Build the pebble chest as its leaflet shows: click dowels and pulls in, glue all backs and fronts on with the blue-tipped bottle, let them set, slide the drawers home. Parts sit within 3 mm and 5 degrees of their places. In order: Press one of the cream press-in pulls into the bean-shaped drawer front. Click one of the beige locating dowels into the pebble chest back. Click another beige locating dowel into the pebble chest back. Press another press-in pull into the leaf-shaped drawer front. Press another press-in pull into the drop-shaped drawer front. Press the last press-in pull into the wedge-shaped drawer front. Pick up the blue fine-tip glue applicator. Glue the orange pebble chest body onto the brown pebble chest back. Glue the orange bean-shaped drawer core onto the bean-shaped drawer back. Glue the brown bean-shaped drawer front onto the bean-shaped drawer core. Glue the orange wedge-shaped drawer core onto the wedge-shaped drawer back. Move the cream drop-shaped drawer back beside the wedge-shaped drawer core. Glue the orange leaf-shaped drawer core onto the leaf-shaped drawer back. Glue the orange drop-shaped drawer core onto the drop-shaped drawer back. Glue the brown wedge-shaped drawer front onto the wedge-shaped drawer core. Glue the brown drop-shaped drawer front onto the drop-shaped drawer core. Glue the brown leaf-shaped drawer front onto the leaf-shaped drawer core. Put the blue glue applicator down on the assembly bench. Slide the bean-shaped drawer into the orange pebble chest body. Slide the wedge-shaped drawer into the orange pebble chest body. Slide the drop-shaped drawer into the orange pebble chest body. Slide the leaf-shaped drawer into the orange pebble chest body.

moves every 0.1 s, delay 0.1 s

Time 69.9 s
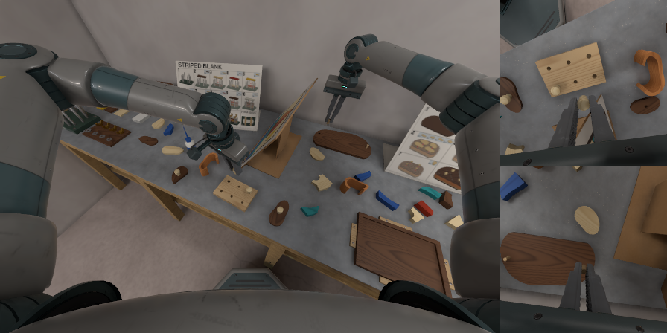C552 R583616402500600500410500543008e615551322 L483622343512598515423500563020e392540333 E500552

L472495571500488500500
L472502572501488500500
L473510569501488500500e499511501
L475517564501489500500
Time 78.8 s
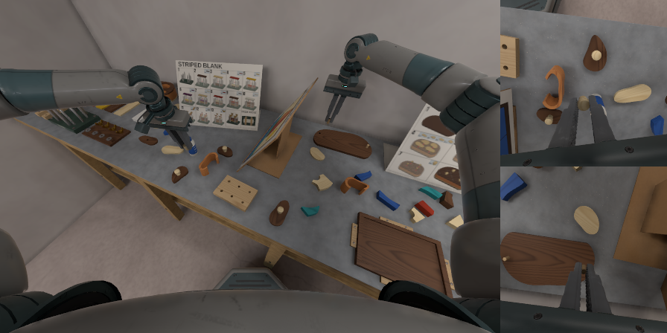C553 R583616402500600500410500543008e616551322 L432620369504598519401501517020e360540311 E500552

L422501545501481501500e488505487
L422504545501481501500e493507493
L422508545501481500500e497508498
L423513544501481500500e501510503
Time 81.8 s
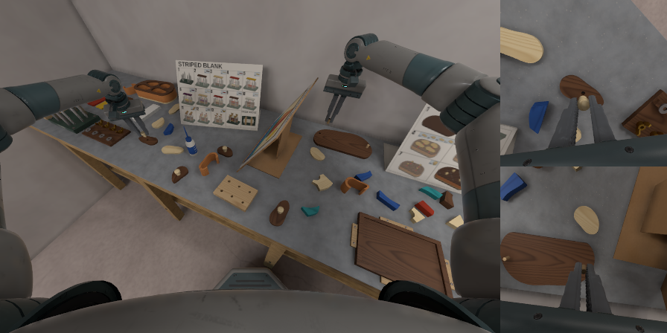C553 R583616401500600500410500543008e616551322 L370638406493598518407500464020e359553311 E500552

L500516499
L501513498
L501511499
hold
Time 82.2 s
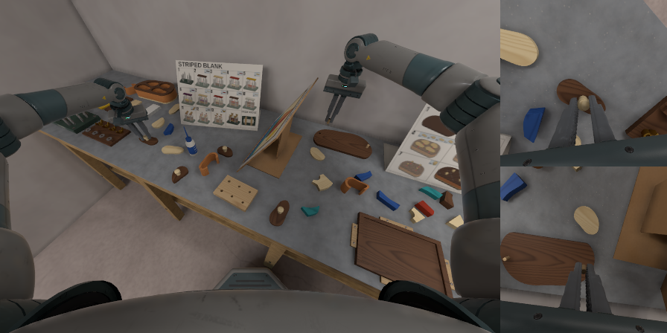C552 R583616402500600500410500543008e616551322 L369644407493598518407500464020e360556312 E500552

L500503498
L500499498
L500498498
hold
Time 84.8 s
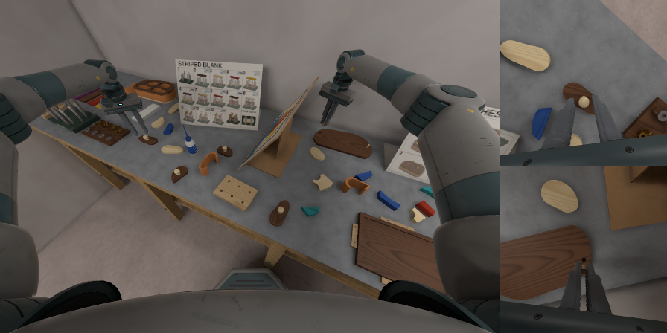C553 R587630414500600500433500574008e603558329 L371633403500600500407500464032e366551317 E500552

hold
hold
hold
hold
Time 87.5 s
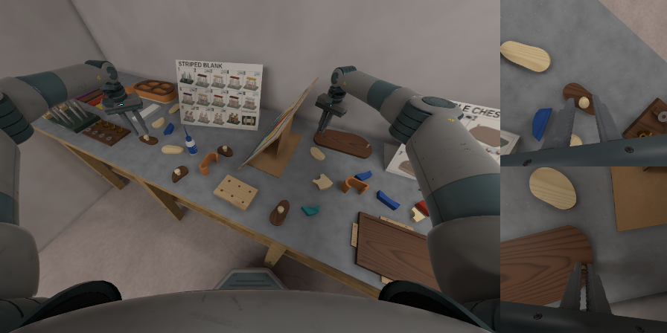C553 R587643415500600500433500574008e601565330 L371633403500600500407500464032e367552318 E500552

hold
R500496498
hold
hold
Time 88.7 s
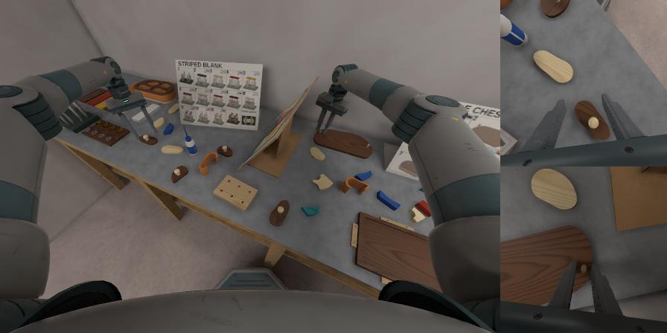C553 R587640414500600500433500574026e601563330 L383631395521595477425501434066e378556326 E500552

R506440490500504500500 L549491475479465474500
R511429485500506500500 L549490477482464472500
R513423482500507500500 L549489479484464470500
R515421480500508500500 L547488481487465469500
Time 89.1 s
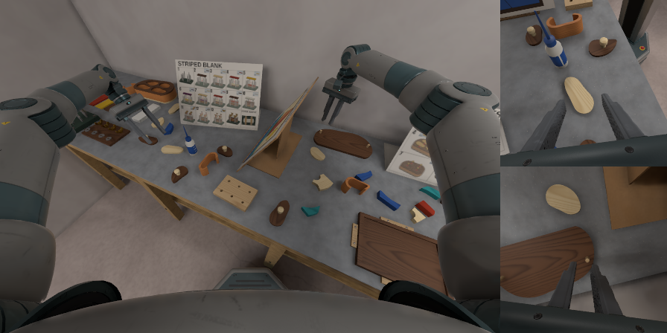C553 R589623412500600500436500577026e606556328 L397629389552581472452501412066e377561325 E500552

R515420480500509500500 L545486484490466469500e448526450
R515421480500509500500 L539486487494469472500
R515421480499509500500 L533487490496473475500
R515423480499508500500 L524490492498480481500
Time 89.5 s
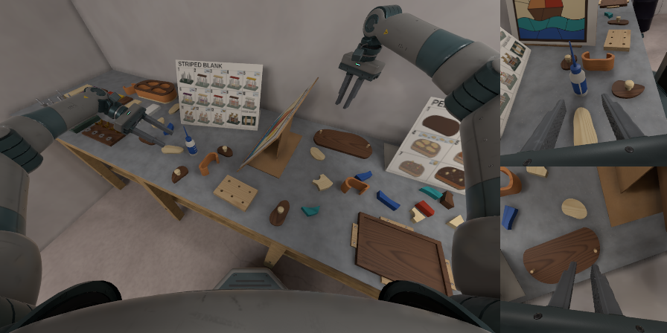C553 R593598406500600501444500583026e613544323 L411626385581557489486500401066e360569310 E500552

R515426481499508500500 L517492495500485486500
R513435483500507500500 L510495497
R511445486500506500500e496468495
R508459489500505500500e495472496 L503498498500498498500
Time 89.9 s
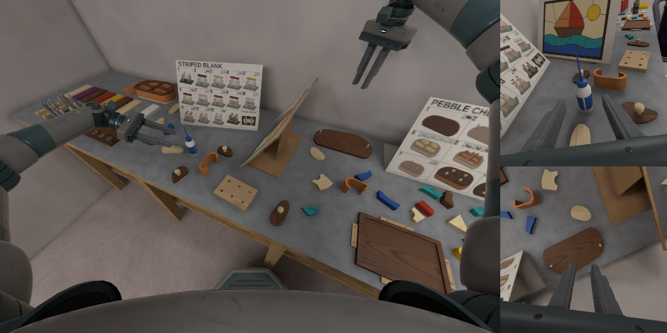C553 R598575401500600500451500587026e615532320 L416624384589545502502500400066e351573300 E500552

R507471492e493476499
R504483495
R502491496
hold
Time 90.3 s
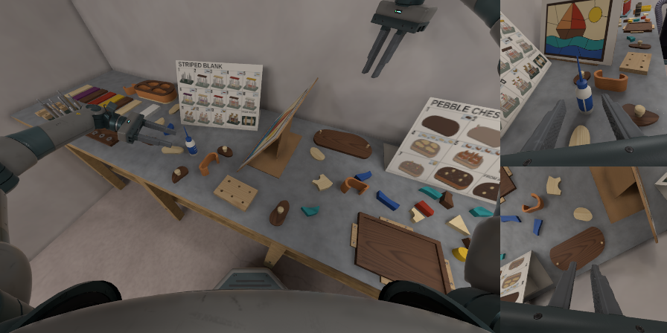C553 R599566399500600500454500589026e615524318 L416624383590544503503500400066e351574299 E500552

hold
hold
L507505499
L514512499
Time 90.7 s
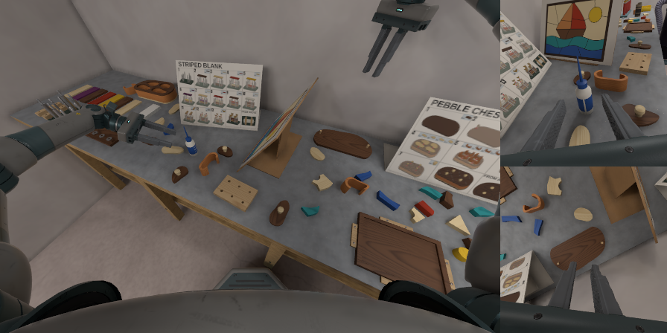C553 R599566399500600500454500589026e615524318 L416624383590544503503500400066e350574298 E500552

L522518500500501500500
L527520500
L529519500
L530517500
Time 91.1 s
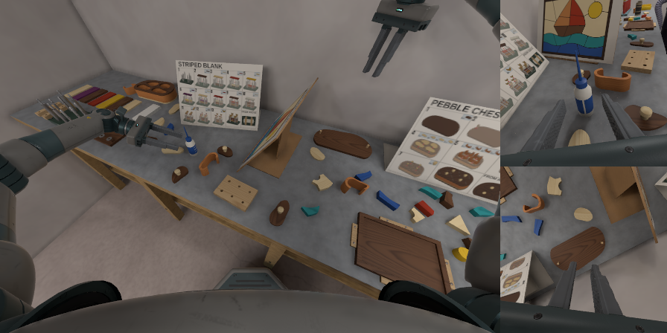C553 R599566399500600500454500589026e615524318 L424630384590544502502499400066e353577300 E500552

L529515499
L529513499
L525510500
L519508500
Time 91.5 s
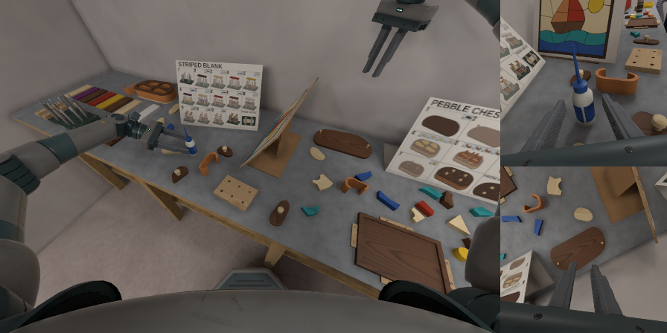C553 R599566399500600500454500589026e615524318 L432635384590544502502500400066e355580302 E500552

hold
L506502499
hold
hold
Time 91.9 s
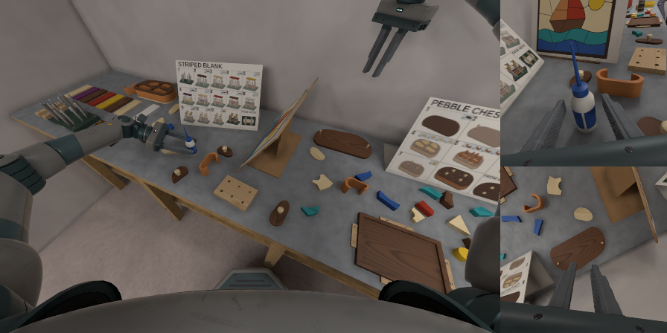C553 R599566399500600500454500589026e615524318 L435637384590544502502500400066e356581303 E500552

hold
L500499499500500500460
L500499499500500500460
L500499499500500500460
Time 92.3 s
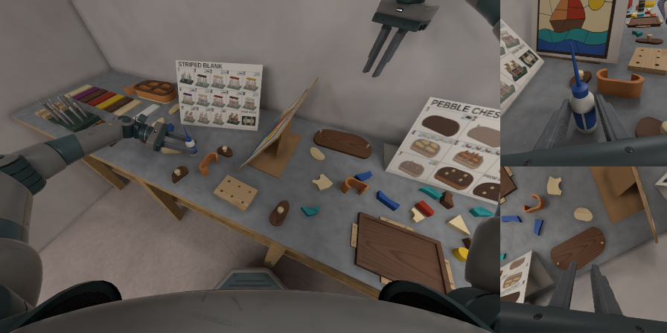C553 R599566399500600500454500589026e615524318 L435637384590544502502500400037e356581303 E500552

L500499499501500500490
L500499499501500500490
L500499499500500500490
hold
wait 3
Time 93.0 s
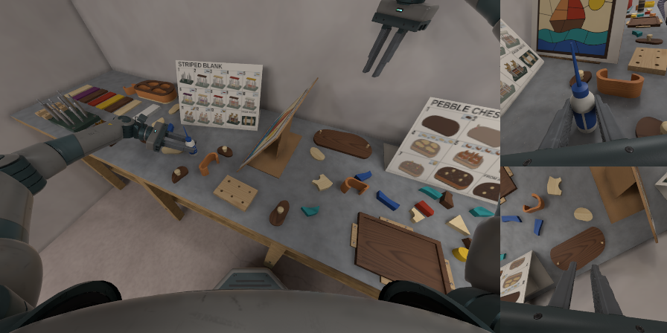C553 R599566399500600500454500589026e615524318 L435637384590544502502500400037e356581303 E500552

hold
L500486499
L502474500501501502500e498484504
L507462504501507511500e506467518
L514460509501514521500e522454537
L519466515503520532500e540446554
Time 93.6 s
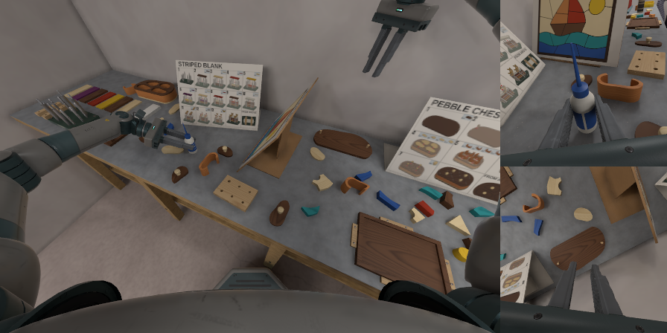C553 R599566399500600500454500589026e615524318 L436631384589546501501500400037e356577303 E500552

L522475520505524539500e557442563
L522483524508526543500e568442562
L520485526511527544500e575444557
L519486527515527543500e576447549
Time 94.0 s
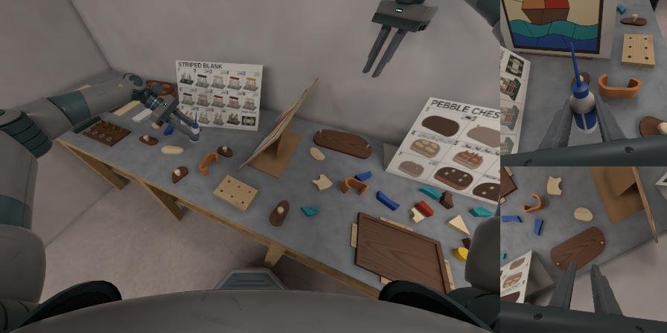C553 R599566399500600500454500589026e615524318 L442623390565574485477501403037e369560320 E500552

L518484527518526540500
L517485526518524535500
L515486523517521529500
L511490519514516522500
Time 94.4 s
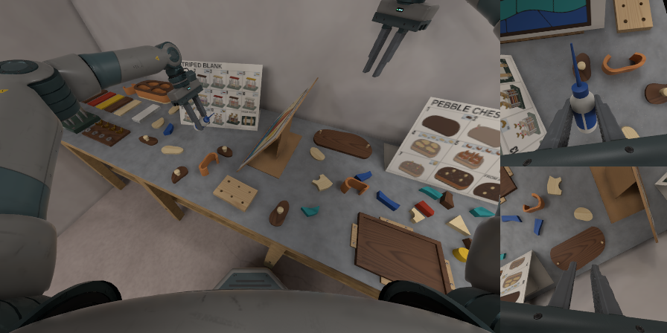C553 R599566398500600500454500589026e615524317 L449618399518598489447500415037e394542334 E500552

L507492514511511515500
hold
L501497502503503504500
L500498500
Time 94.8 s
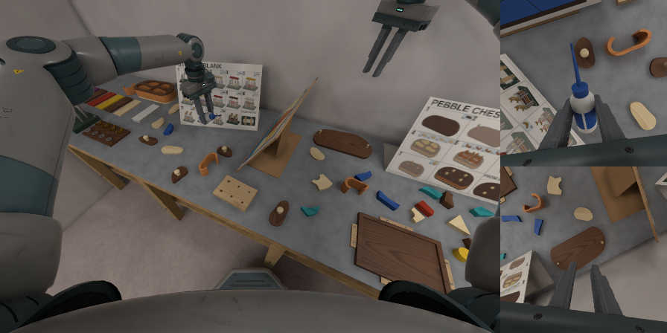C553 R599566398500600500454500589026e614524317 L451616404501600499437500422037e400538336 E500552

hold
hold
hold
hold
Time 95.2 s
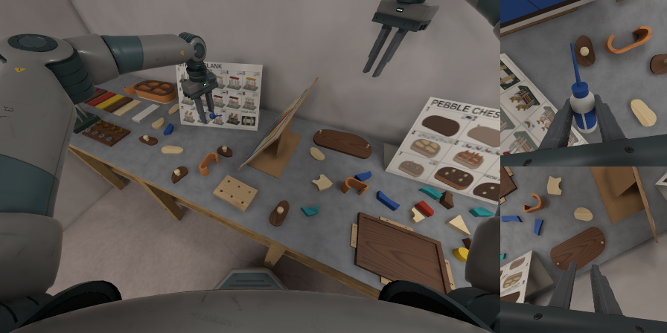C553 R599566398500600500454500589026e615524317 L451616404500600500437500423037e401537336 E500552

hold
L498499498
L498500498
hold
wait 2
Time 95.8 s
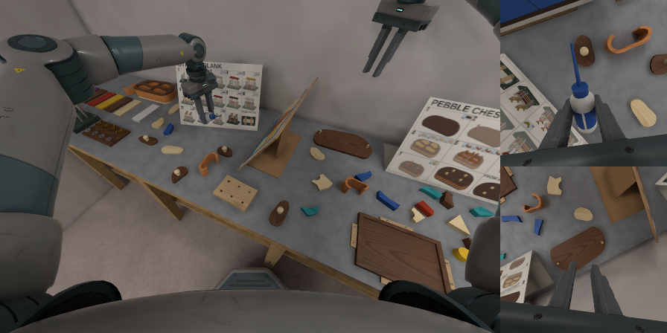C553 R599566398500600500454500589026e615524317 L451616404500600500437500423037e400538336 E500552

hold
B500501500
B502504500
B504509501
B507515501
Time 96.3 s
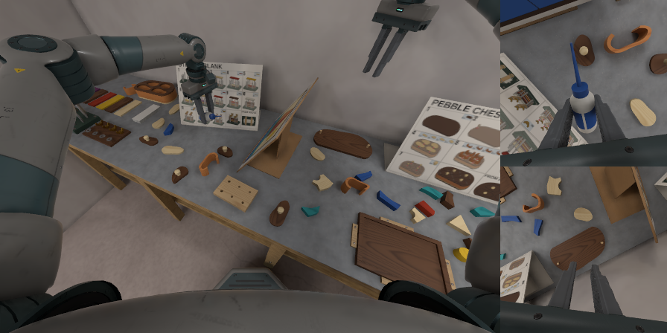C552 R599566398500600500454500589026e614524318 L451616404500600500437500423037e399538336 E500552

R496499500 B509520501
B512525501
B514530501
B516534501
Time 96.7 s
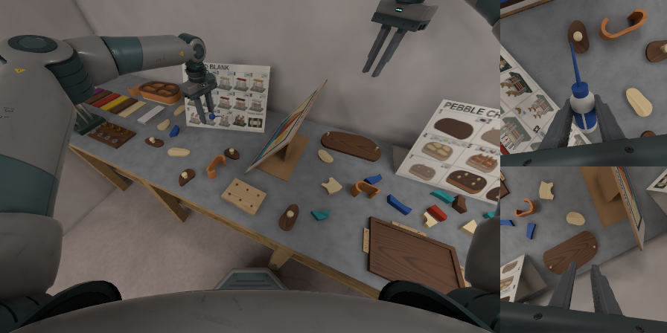C553 R599566399500600500454500589026e616524317 L451616404500600500437500423037e401538335 E500552

B518538501
B520543502
B521547502
L498499499 B523551502
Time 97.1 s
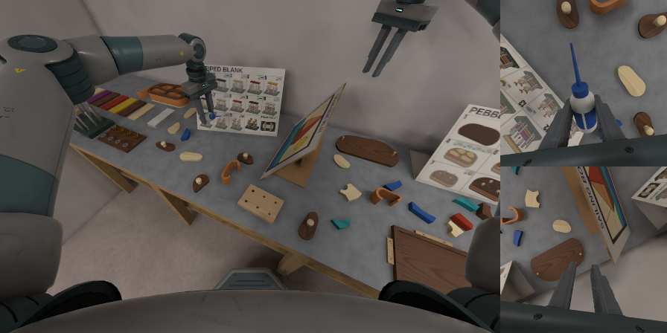C553 R599566399500600500454500589026e616524317 L451616404500600500437500423037e402538335 E500552

B525554502
B527558502
B528560502
B529563502
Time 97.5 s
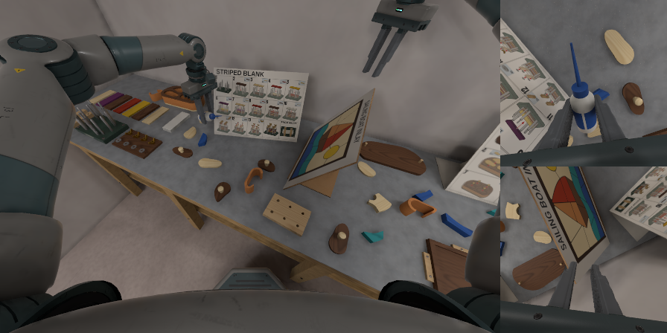C553 R599566399500600500454500589026e614524318 L451616404500600500437500423037e400538336 E500552

B530565502
B531567502
B531569503
B532570503
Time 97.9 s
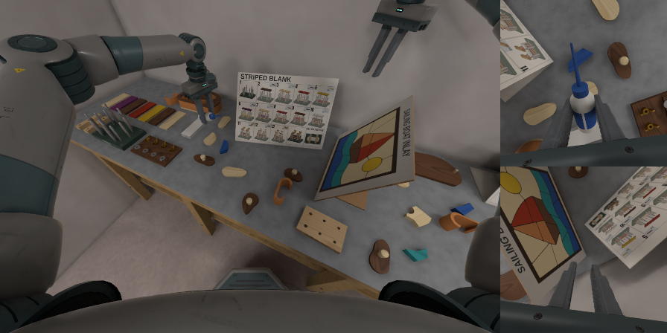C553 R599566398500600500454500589026e618524316 L451616404500600500437500423037e404538334 E500552

B533571503
B533571502
B532572502
B532571503
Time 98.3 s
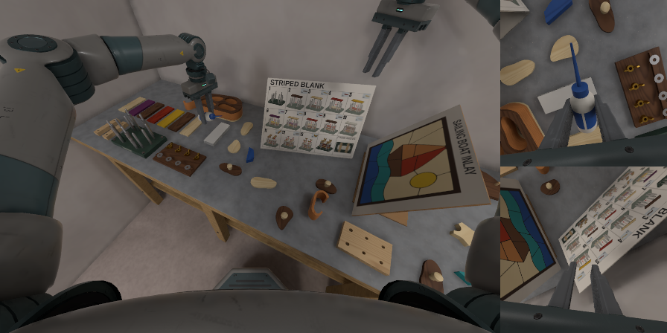C553 R599566398500600500454500589026e618524316 L451616404500600500437500423037e404538334 E500552

B533570503
B532569503
B531568502
B530566502
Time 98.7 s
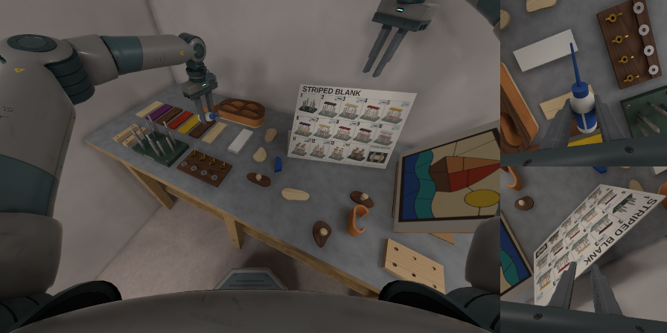C553 R599566398500600500454500589026e618524316 L451616404500600500437500423037e404538334 E500552

B530564502
L500498498 B529562503
B527559502
B525556502
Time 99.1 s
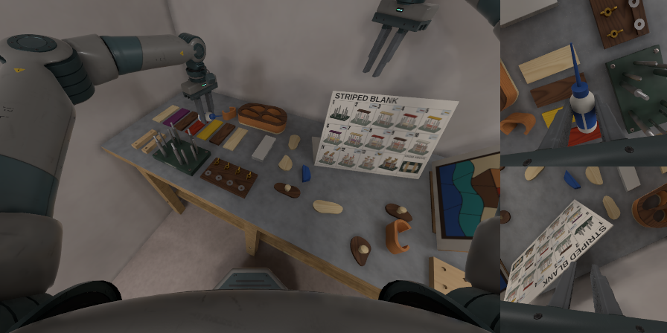C553 R599566398500600500454500589026e618524316 L451616404500600500437500423037e404538334 E500552

B524552502
B523548502
B521544502
B518541501
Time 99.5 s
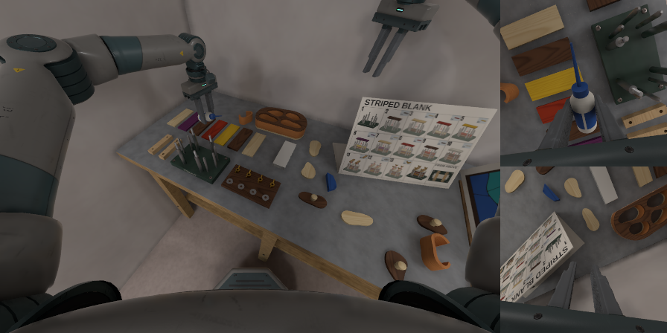C553 R600566398500600500454500589026e618524316 L451616404500600500437500423037e403537334 E500552

B516536501
B514532501
B513527501
B510522501
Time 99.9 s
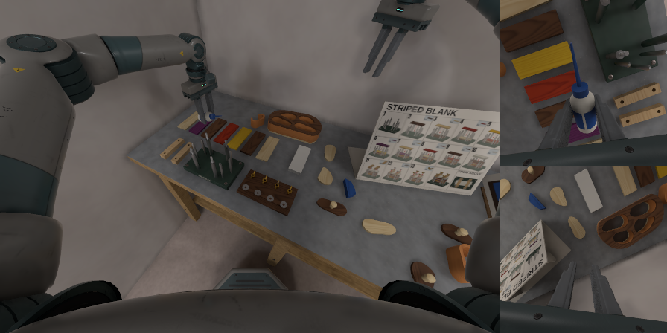C553 R599566398500600500454500589026e615524317 L451616404500600500437500423037e401537335 E500552

B508516501
B505511501
B503507500
hold
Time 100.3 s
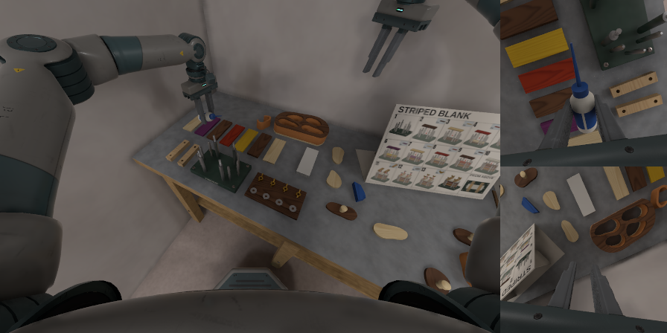C553 R599566398500600500454500589026e615524317 L451616404500600499437500423037e400537335 E500552

hold
hold
hold
hold
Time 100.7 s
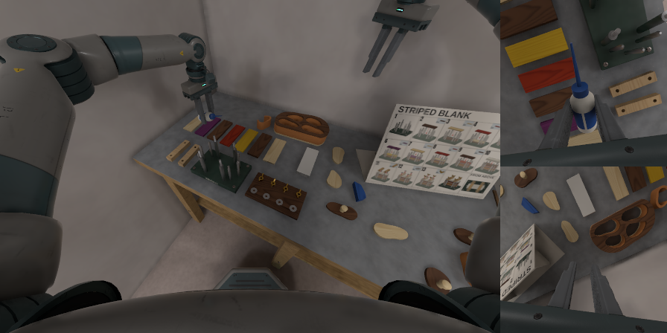C553 R599566398500600500454500589026e615524318 L451616404500600500437500423037e400538336 E500552

hold
hold
hold
hold
R493508502500500500526 L501489498
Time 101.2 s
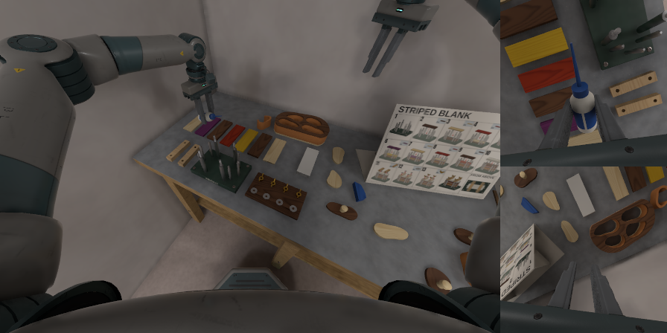C553 R599566398500600500454500589026e615524317 L451616404500600500437500423037e400538336 E500552

R485519506 L502477497
R474536512500501500500 L504459496
R465548517 L505446495
R459559520500502500500 L507434495
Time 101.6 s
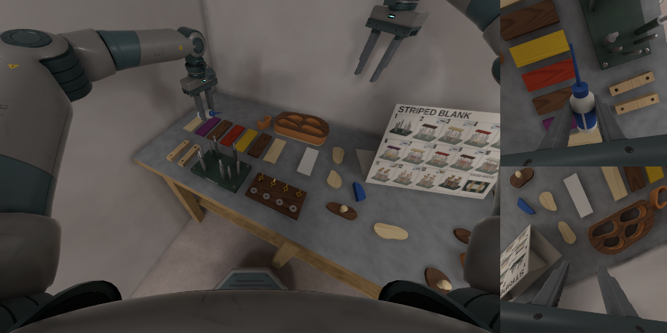C553 R596571400500600500454500589052e613526319 L452611404500600500437500423037e400535335 E500552

R455564522500502500500 L508427494
R454566523500502500500 L508423494
R453566524501502500500 L508423493
R454565523501502500500 L508425494e524464495
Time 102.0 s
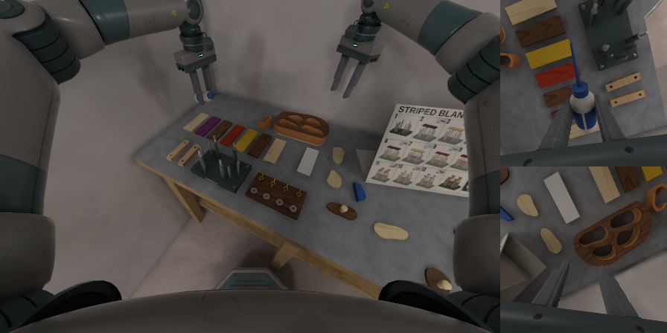C553 R583591408500600499456501590052e606536326 L454590402500600500437500423037e403524333 E500552

R455563522501502500500 L508429494
R460557520 L507438495
R466548517 L506448495
R475535512501501500500 L504461496
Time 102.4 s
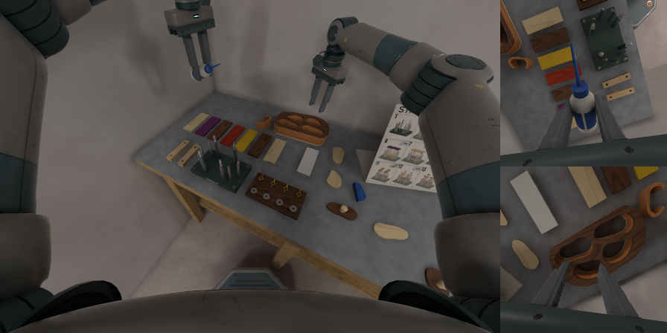C553 R569611416500600499458501591052e593546334 L457567401500600500437500423037e409513331 E500552

R482524507 L502472496
R490513503 L501484497
hold
hold
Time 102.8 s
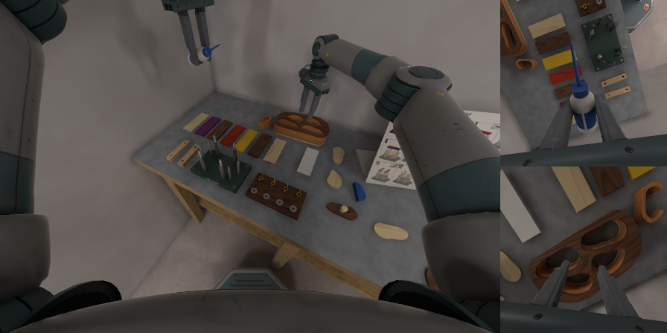C553 R562621419500600499459501591052e585552336 L458557400500600499437500423037e413508330 E500552

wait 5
R500498498
hold
hold
R499508498
R500518499
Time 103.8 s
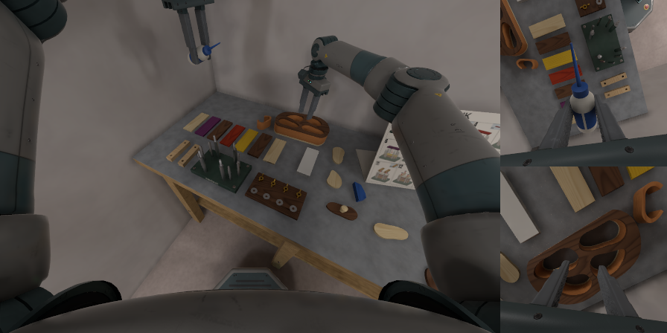C553 R562622420500600500459500591052e585552337 L458556400500600500437500423037e413508330 E500552

R500528499
R500533499
R500535499
R500533498
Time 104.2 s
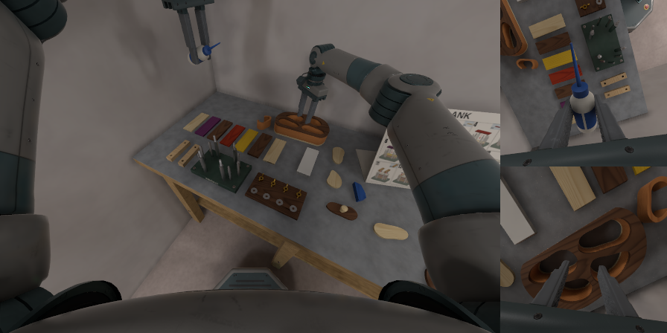C553 R562629420500600500459500591052e584556337 L458556400500600500437500423037e413508330 E500552

R500528498
R500521498
hold
hold
